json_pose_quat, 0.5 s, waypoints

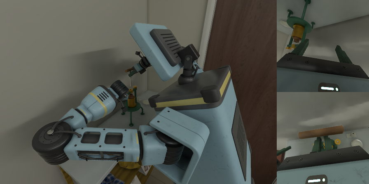R 521 -94 374, 75 14 -64, 17 -99 -1, 11. L 480 105 253, 62 -34 -71, 51 86 4, 90. Base. Camera -58 530 636, 58 -70 -43, -78 -63 -3
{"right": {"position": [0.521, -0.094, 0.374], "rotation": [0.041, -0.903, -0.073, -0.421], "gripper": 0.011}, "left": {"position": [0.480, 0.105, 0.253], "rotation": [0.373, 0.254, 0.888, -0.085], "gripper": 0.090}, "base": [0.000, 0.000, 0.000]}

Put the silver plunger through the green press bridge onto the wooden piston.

{"right": {"position": [0.525, -0.094, 0.368], "rotation": [0.042, -0.903, -0.073, -0.422], "gripper": 0.000}, "left": {"position": [0.480, 0.104, 0.253]}}
